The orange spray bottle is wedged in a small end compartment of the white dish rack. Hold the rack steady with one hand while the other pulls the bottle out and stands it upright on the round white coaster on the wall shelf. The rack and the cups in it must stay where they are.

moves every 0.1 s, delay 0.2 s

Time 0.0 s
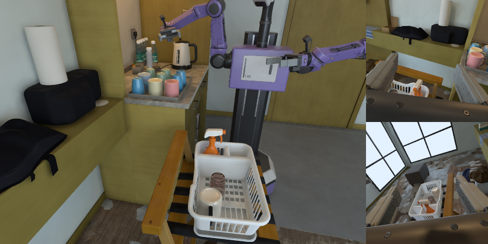C527 R483533578512507401403520490094e546497597 L598550499402507482483512598094e730539539

hold
R500498500 L500498500
R500493500e500493500 L500493500e500493500
R500485500e500485500 L500485500e500485500
R500477500e500477500 L500476500e500477500
R500470500e502473501 L500470500e499470502
R500467500e503472502 L500467500e499467503
R500468500e502472501 L500469500e499468502
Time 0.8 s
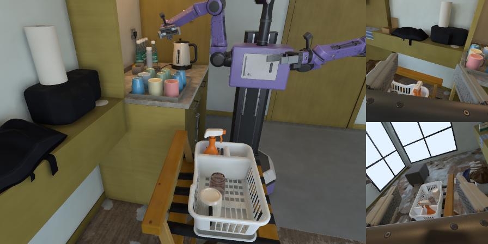C527 R483529577512507401403520490094e546493598 L598546499402507482483512598094e730535539

R500471501e501472500 L500472501e500471501
R500473500e500473500 L500473500e501473500
R500474500e500473500 L500474500e501474500
R500473500e500473500 L500473500e500473500
R500474500e499473500 L500474500e501474500
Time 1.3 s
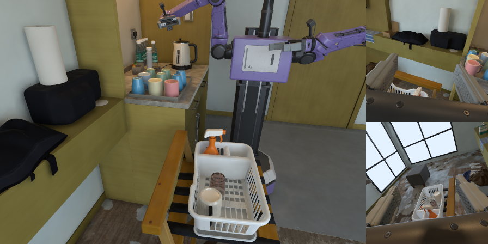C527 R483516578512507401403520490094e547481598 L598533499402507482483512598094e730522540

R500473500e500473500 L500473500e500473500
R500474500e500473500 L500474500e501475500
R500475500e499473500 L501474500e501475500
R500478500e497473498 L501478500e502479498
R500485500e496479498 L500485500e501485497
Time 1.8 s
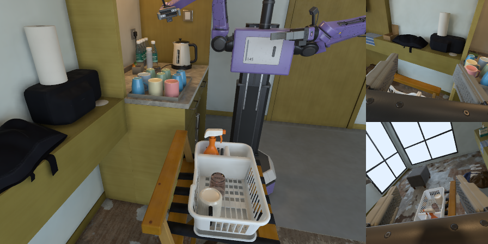C527 R483505577512507401403520490094e547470598 L598522499402507482483512598094e730511540

L500493500
hold
R500500500 L500499500
hold
hold
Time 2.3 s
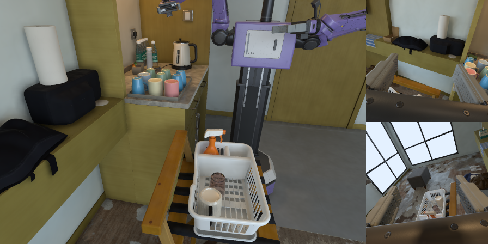C527 R483499577512507401403520490094e546463597 L598517499402507482483512598094e730506539

hold
hold
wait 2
R499501497500500498500
R498504493501499496500
R495509486501498492500e493502498
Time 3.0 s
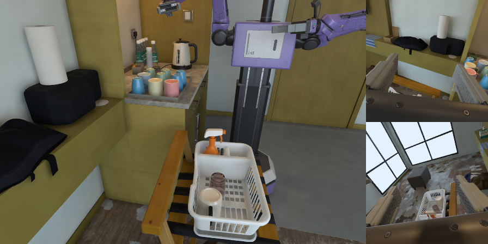C527 R483499577512507401403520490094e546463597 L598516499402507482483512598094e730506539

R492514479502497489500e489502498
R489521472503497485500e486503498
R488528466506497483500e483504497
R488537460508498481500e480506495
R489546455511498480500e478507495
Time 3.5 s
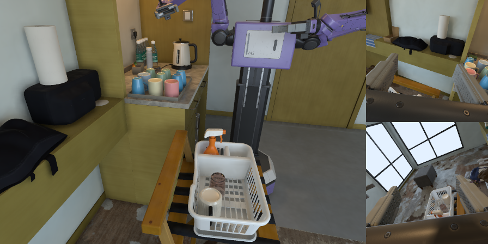C527 R481504570516507402407534487094e543464597 L598516499402507482483512598094e730505539

R492557450515498480500e475508494
R497566447518497482500e474510494
R502575447521496486500e473511493
R509581448523495490500e473513493
R515584451525494495500e473513493
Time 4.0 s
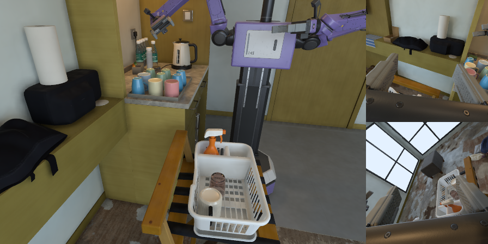C527 R477526550524518405421561492094e533467595 L598516499402507482483512598094e730505539

R521584454525492501500e475514494
R524581459524490507500e476514495
R525575463522489512500e477515496
R523568466519488516500e478515496
R520558467515488519500e480515497
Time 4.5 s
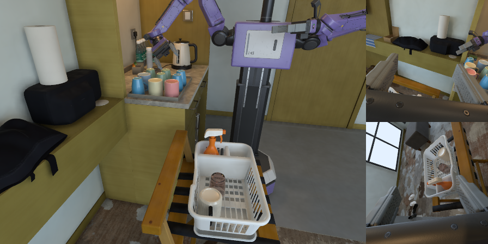C527 R484560531535547419423564504094e521473593 L598516499402507482483512598094e730506539

R516548468510488521500e481515498
R512537469506488522500e483514499
R509528470503490522500e485512499
R506519472501491520500e488511500
R504512475499493518500e490509500
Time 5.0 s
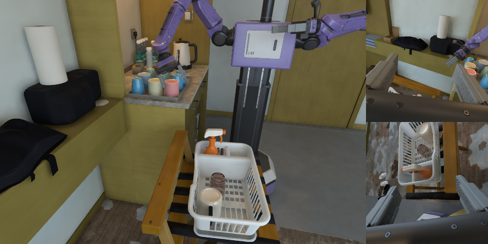C527 R491582517532570436409541499094e512479592 L598516499402507482483512598094e730505539

R502507478498494515500e492508501
R501503483498496511500e494505501
R500501488499498507500e495504501
R500500494499499504500e497502501
hold
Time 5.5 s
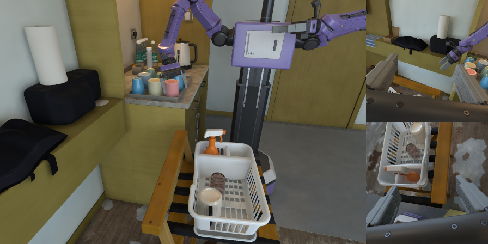C527 R492586507521575438402519490094e508483592 L598516499402507482483512598094e730505539

hold
hold
R506506498501501501497 L496517498501501498496
R513512496501503502492 L492534495501503495491
R520519495501504503500 L488554493502505491500
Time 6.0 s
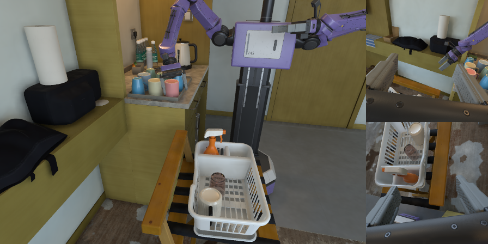C527 R492586506520575437402517489094e507484592 L598516499402507482483512598093e730505539

R524523494500505504495 L486563491502506489495
R526527496500504504500 L485568491502506488500
R529528497499504504495 L484570492502506487496
R530528498498504504500 L484571492502505486500
R531528498498504504495 L484571492502505486495
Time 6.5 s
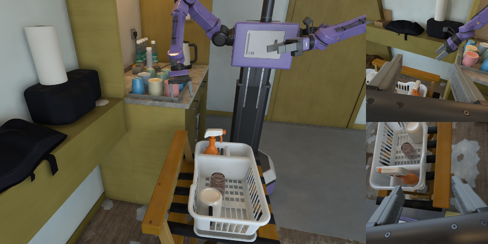C527 R501595504513577437401512495076e503488592 L593539496403520489491511599076e724506531

R530528498497504504500 L485571493502504486500
R530527497497504504495 L485570493502504487495
R529527497495504503500 L485570493501504487500
R528526497495504503495 L485570493501504487495
R527527497494504503500 L485570493502503487500
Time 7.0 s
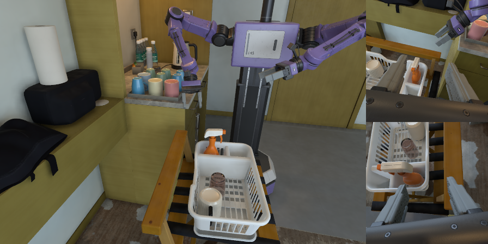C527 R514607503505575434400506500066e489510600 L586569493408539496500509600066e709507520

R527528497493504503495 L485569494502503488495
R529529495492503502500 L484569494502503489500
R530528494491504502495 L483568494502503489495
R529528492491504502500 L483568495503503490500
R527527491491504502497 L482567496503503490495
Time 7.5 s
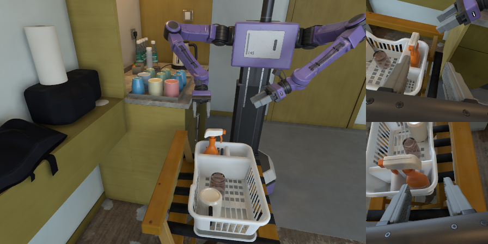C527 R525618501497569428400501505051e486527594 L580598490416554502507507600051e690515510

R523524490492504501500 L482566497503503492500
R520521490492504501500 L482561497503503493500
R516517491494503500500 L484552498
R512514492495502500500 L487540498501501498500
R508509494 L492524499
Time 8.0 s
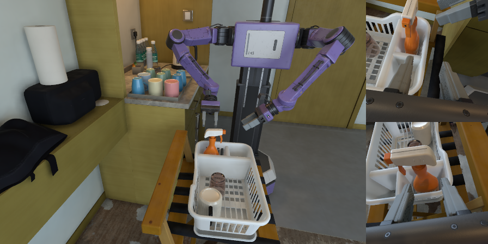C527 R534629497490560420401500512048e490537578 L572625489423564509513501599046e669528507

R504504497499501500497 L496512499500500500497
R501501499500500500497 L499503500500500500497
hold
hold
hold
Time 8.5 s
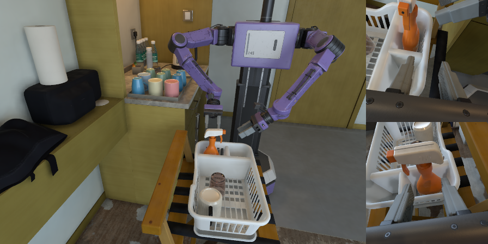C527 R537632495489557419401500513048e493541573 L569634488424564510513500599043e662537508

hold
hold
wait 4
R500506491 L491512501
R500513481 L482525503
R499518473 L477537504
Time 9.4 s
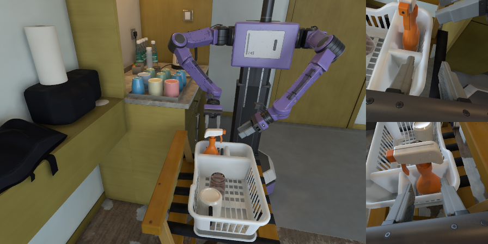C527 R537632495490558419401500513045e493541573 L569633488424564510513500599043e662536508

R498520471 L480540503
R497519473 L486536502
R498516476 L492528502
R498513480 L496517501
R499511484 L498508501500500500460
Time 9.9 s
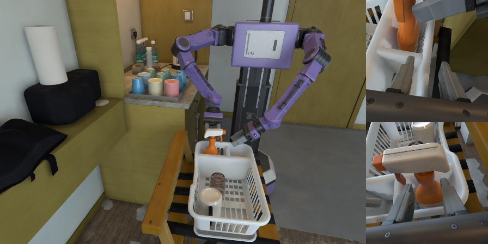C527 R536639484490558419401500513045e498545566 L562648489424564511514500599043e654549512

R499509488 L500503500500500500460
R499506491 L500501500500500500462
hold
R500502498
hold
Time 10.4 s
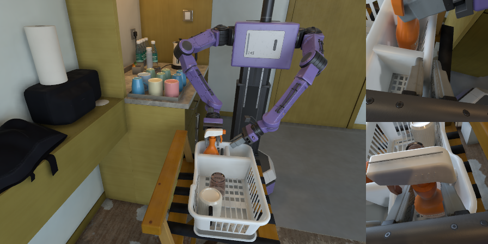C527 R535643478490557419401500513045e502548562 L561651490424564509513501599016e652554514

R500501499500500500460
R499500499500501500460
R499500500500501500463
R500501500
hold
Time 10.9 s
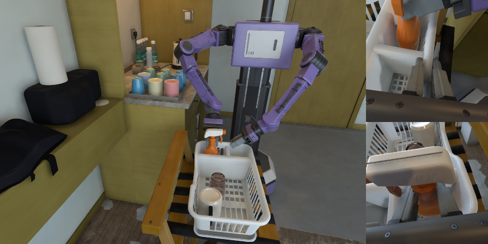C527 R535643478489557419401500514033e502548561 L561651490424564508512501599016e652554514

hold
hold
hold
R500494499
R500486499
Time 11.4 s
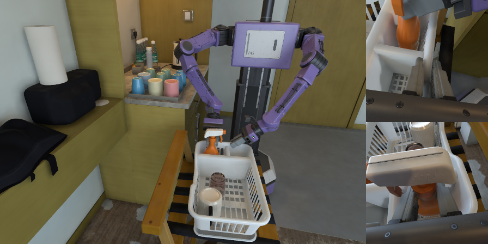C527 R535643478489557419401500514033e502548561 L561651490424564508512501599016e652554514

R500475499
R500464499
R500451500
R500440500
R500432499
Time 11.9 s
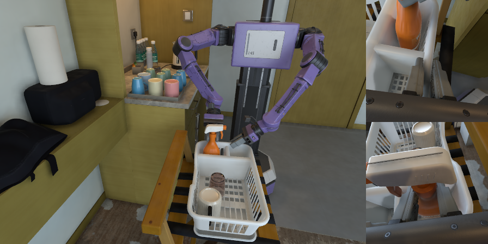C527 R535635478489558419401500514033e500544563 L561651489424564508512501599016e652554514

R500431499
R500437498
R500448499e494470515
R500466499
hold
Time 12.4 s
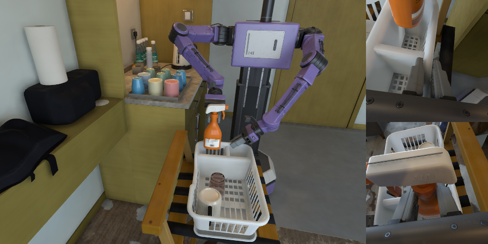C527 R535610478489558420401500514033e495529570 L561651489424564508512501599016e652554514

hold
hold
hold
R500498500
hold
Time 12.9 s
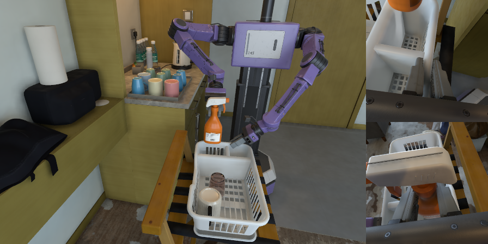C527 R535604478489558419401500514033e494523572 L561651489424564508512501599016e652554514

R498497501 L500500502501502500528
R485489505499504500500
R469480511499509500500
R453469517499514501500 L501499501501501500500
R444464522499517500500
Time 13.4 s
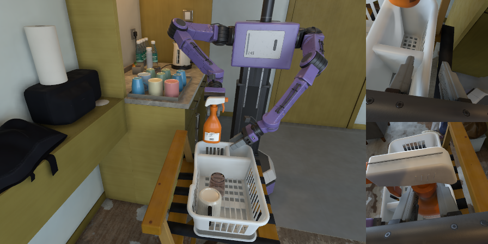C527 R533602478488558419401500516033e494523573 L561651489424564509513501599044e652554514

R440462524499519500500
R438463524499520500500 L501498500
R437464525500521500500 L504488500
R436465526499522500500 L509476499
R436467528499523500500 L515464498
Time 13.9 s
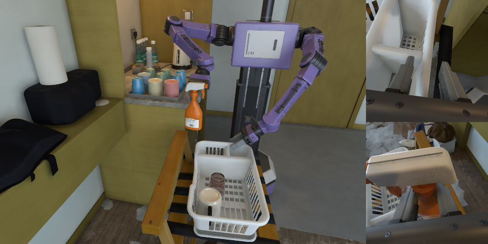C527 R509588488468558425408500539033e487521591 L561651490424564511514500599044e652554514

R436469530499523501500 L521459498500500500512
R435471531500523501500 L527457498
R434472532499523500500 L531459497500500500512
R434475533499524500500 L534460497
R433478534499524500500 L536463497500501500503
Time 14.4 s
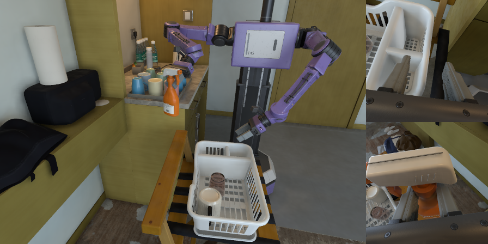C527 R483576500446558439425499566033e485528610 L569636488424564510513500599067e660541509

R433482536499524501500 L534467497
R433485538499524501500 L529473497
R434490539499524501500 L519483499501500500500
R434493539500524500500 L510491500
R433496538500523500500
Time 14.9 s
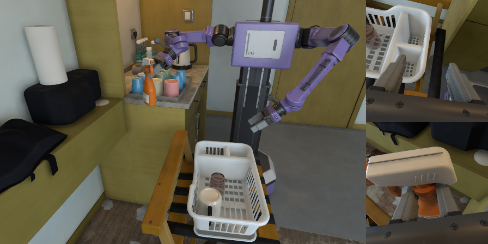C527 R455568515429557460451500587033e486539619 L582622487424564510513501599070e673525507

R432497536500522501500
R431498533500522501500
R431498530500522501500
R430499526500521501500
R430500524500520501500
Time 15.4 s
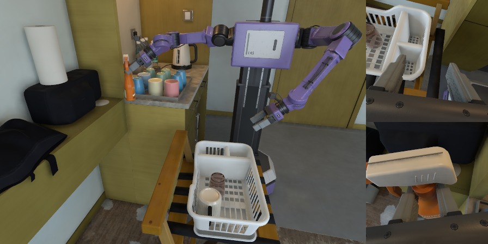C527 R427568530420558485481500598033e486541621 L583621487424564510513500599070e675523507

R431500520500517501500
R434500516500514501500
R444499511
R456498506500504502500
R474497502
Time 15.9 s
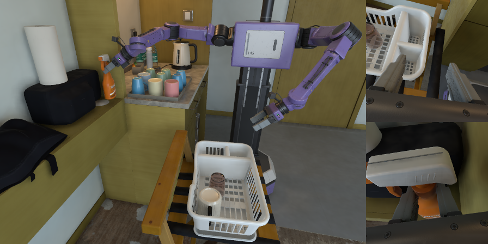C527 R399570539419558506507500600033e485528610 L583621487424564510513500599070e675523507

hold
R497496500
hold
hold
hold
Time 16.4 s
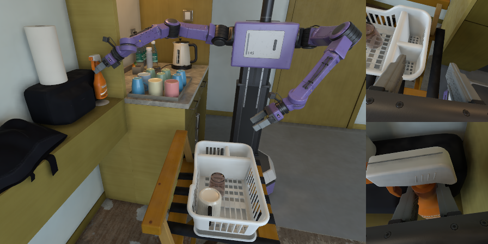C527 R390570540418557507509500600033e485524602 L583621487424564510513500599070e675523507

hold
hold
R502497500 L502499500
R502496500
hold
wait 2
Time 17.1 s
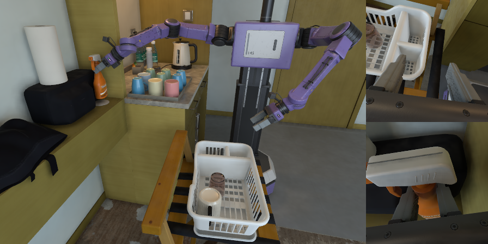C527 R390570540418557507509500600033e485524602 L583621487424564510513500599070e675523507

R498506501
R494513502
R492519502
R493518501
R497514500
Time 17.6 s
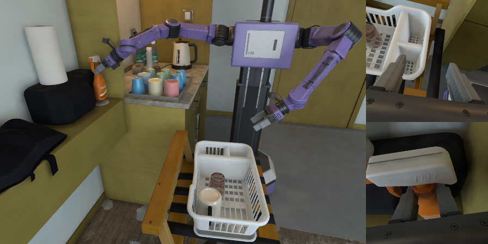C527 R388573541418557507509500600033e485525601 L584621487424564510513500599070e675523507

R499509500
R501504500
R501501501
hold
hold
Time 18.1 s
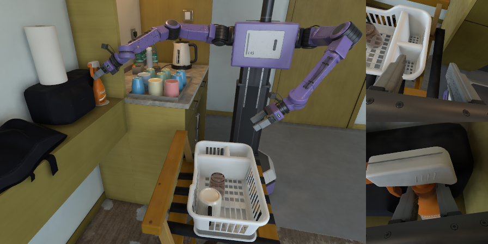C527 R387579541418557507509500600033e485526598 L584621487424564510513500599070e675523507

R500499501500500500513
R500498500
R501498500
R503497500
R509495499
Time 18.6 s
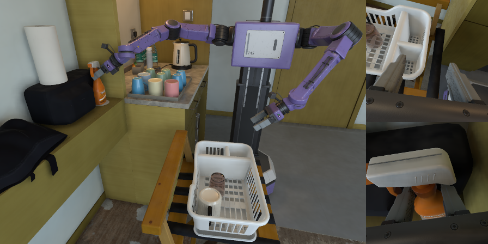C527 R387578541418557507509500600046e485526598 L584621487424564510513500599070e675523507

R516490499
R527483498
R536476498
R542472498
R544470497500501500524
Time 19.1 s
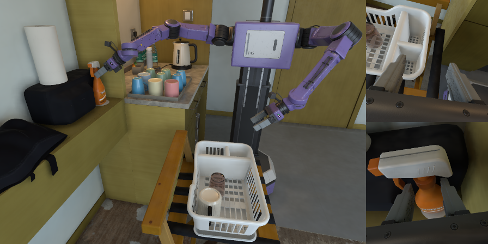C527 R392575540418557507509500600046e485525602 L584621487424564510513500599070e675523507

R540472497
R533476497 L500500500
R522485499
hold
R503498501500500500500
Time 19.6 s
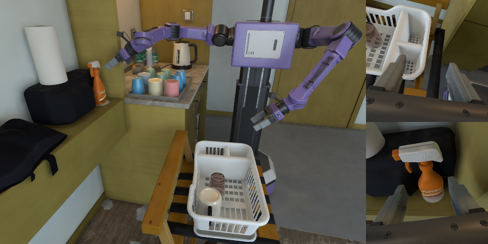C527 R409563539418557507509500600070e485528612 L584621487424564510513500599070e675523507

R500500500
hold
hold
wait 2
R500501500
hold
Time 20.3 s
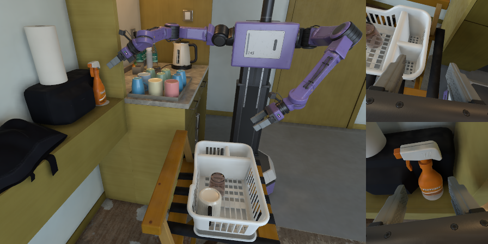C527 R410562539418557507509500600070e485529613 L584621487424564510513500599070e675523507

hold
hold
hold
hold
hold
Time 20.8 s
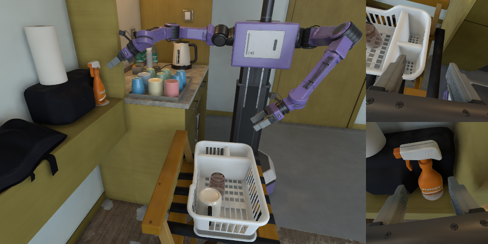C527 R410563539418557507509500600070e485529613 L584621487424564510513500599070e675523507

hold
hold
hold
hold
